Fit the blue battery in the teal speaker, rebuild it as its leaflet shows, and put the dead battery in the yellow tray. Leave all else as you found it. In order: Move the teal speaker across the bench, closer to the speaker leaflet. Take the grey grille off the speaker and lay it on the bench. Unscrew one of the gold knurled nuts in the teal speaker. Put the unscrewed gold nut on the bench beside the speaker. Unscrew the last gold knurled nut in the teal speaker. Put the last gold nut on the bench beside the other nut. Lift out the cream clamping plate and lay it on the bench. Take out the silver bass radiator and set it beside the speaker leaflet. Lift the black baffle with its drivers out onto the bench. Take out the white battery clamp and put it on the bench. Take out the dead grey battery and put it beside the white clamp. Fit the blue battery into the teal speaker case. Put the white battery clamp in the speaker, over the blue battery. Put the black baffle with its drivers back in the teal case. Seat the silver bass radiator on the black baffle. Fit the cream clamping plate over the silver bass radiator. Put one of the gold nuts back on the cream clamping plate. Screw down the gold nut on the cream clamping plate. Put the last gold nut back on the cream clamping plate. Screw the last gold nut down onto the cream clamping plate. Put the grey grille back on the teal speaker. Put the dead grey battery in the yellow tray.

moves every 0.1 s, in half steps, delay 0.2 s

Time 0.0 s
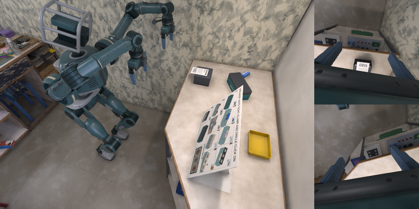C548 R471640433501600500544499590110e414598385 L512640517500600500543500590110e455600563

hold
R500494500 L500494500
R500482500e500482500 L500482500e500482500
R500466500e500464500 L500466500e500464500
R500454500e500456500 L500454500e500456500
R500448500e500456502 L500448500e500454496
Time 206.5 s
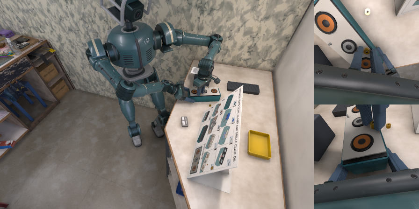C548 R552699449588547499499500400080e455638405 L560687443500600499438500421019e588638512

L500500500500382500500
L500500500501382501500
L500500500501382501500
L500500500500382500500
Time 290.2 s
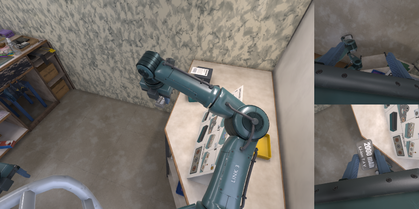C548 R505616369514595526589500454038e557589313 L365657296500600500518500598100e332631234

R618486522500506500500e546516474
R619488521500512500500e539516477
R621490518501516498500e535514476
R622492513501518498500e532512477
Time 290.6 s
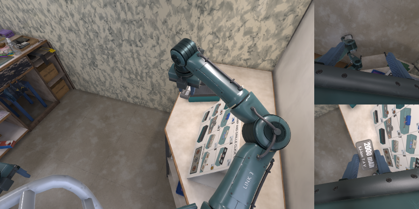C548 R531613375514596526587500451038e568592307 L365657296500600500518500598100e332631234

R621496508501518498500e528512479
R621498505500518500500e525512479
R622502500500518500500e523512482
R622506496501518498500e522512484
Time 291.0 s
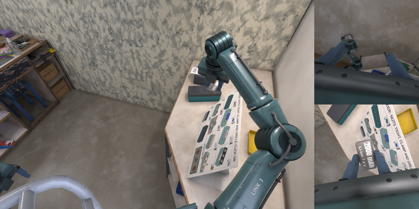C548 R558612377518595524580500440038e574595302 L365657296500600500518500598100e332631234

R622512493501518498500e520514483
R620516489501518498500
R618526485501520498500
R614536480501520498500
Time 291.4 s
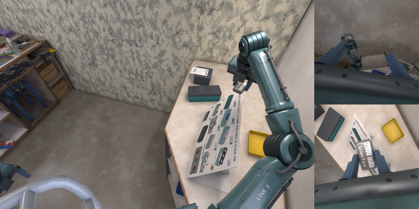C548 R585614376520596521571500430038e579598299 L365657296500600500518500598100e332631234

R605550476500518500500
R596564471498518499500
R580582469500518497500
R560598470501518498500
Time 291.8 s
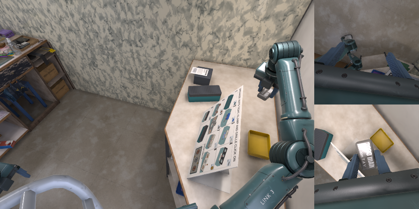C548 R612625370524596517559500419038e584605295 L365657296500600500518500598100e332631234

R540608473500518500500
R524614478500518500500
R510618483502518501500
R503618485502516501500
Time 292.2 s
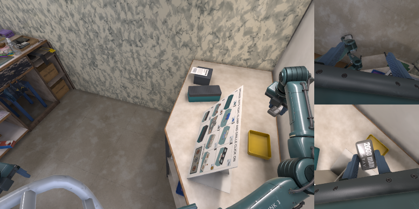C548 R622645365526595514549500413038e591616287 L365657296500600500518500598100e332631234

R501618488
R498614493499504502500
R498596496
R498570499
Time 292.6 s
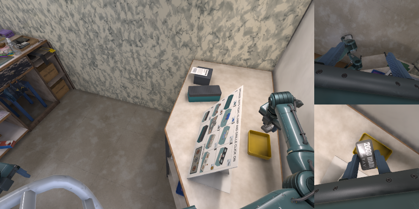C548 R623672362527595512540500408038e593623282 L365657296500600500518500598100e332631234

R498536499
hold
R500500500
hold
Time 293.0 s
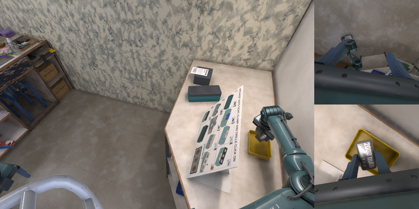C548 R622685362527596512540500408038e593624283 L365657296500600500518500598100e332631234

R500502500
R500516500
R502534501
R502548501e496498512
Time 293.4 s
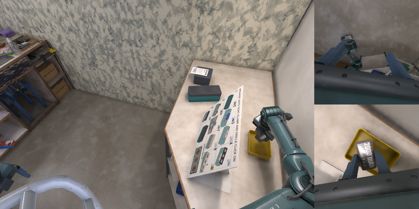C548 R622686362527596512540500408038e593624283 L365657296500600500518500598100e332631234

R502552501e496500512
R500542500e497504508
R500528500e498504506
R500514500
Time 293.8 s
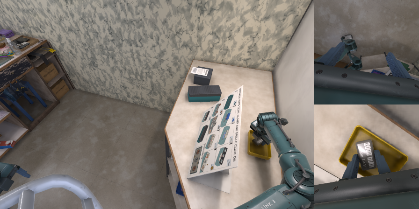C548 R623697363527596512540500408038e591624286 L365657296500600500518500598100e332631234

hold
hold
R500502500500500500513
hold
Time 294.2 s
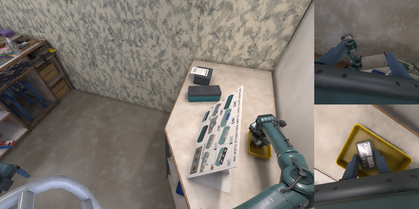C548 R623698363527596512540500408038e591624286 L365657296500600500518500598100e332631234

R500500500
R500494500
R500478500
R500462500
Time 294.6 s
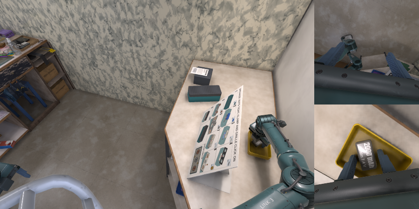C548 R623698363527596512540500408051e591624286 L365657296500600500518500598100e332631234

R500442500
R500426500
R500420500
R500422500
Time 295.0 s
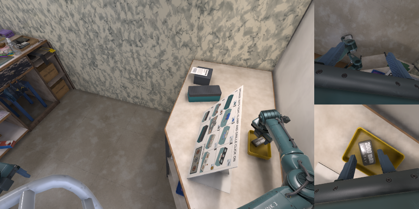C548 R623686363527596512540500408051e593623283 L365657296500600500518500598100e332631234

R499434502
R499452502
R502474501
hold
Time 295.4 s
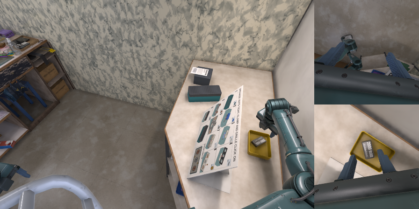C548 R623672362527596512540500408051e593622282 L365657296500600500518500598100e332631234

hold
hold
hold
hold
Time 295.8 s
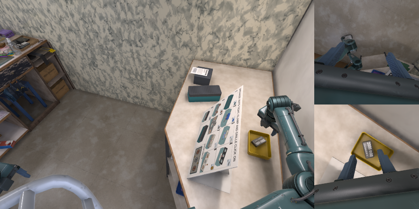C548 R623670363527596512540500408051e593622282 L365657296500600500518500598100e332631234

hold
hold
hold
hold
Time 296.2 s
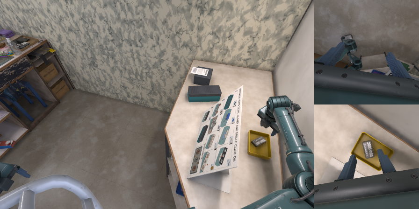C548 R623671363527596512540500408051e593622282 L365657296500600500518500598100e332631234

hold
hold
hold
hold
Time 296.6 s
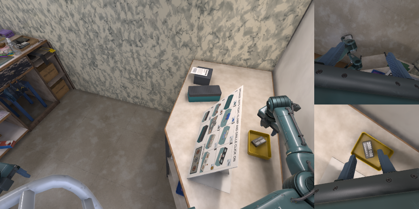C548 R623671363527596512540500408051e593622282 L365657296500600500518500598100e332631234

done
